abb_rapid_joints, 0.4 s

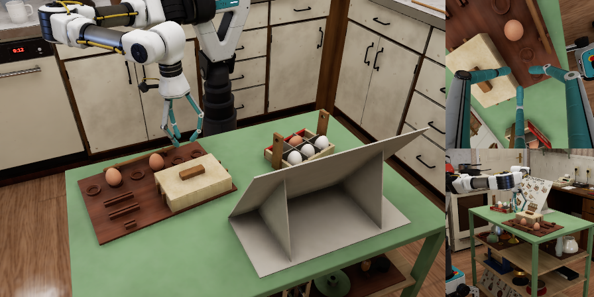R joints 129 74 -118 108 -83 86 88, 486 -349 104, 8 2 -100, -55 83 -3, 40, tips 0 -26 199, 23 13 200, -23 14 199. Torso joints 253. Base. Camera 1342 -627 737, -72 34 -60, 45 89 -3
MoveAbsJ [128.7,74.4,-118.1,108.3,-83.4,85.7,88.3], vmax, fine, tool0;
g_MoveTo 40.2;
Set_thumb [0.0,-26.2,199.0];
Set_index [23.2,13.1,199.7];
Set_middle [-23.0,13.7,199.2];
Set_torso [253.2];
Set_base [0.0,0.0,0.0];

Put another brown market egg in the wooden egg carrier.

MoveAbsJ [128.3,85.3,-116.2,103.8,-84.8,90.0,69.5], vmax, fine, tool0;
g_MoveTo 39.9;
Set_thumb [0.0,-25.8,198.9];
Set_index [22.7,13.0,199.7];
Set_middle [-23.0,13.8,199.2];
Set_base [0.0,0.1,0.0];
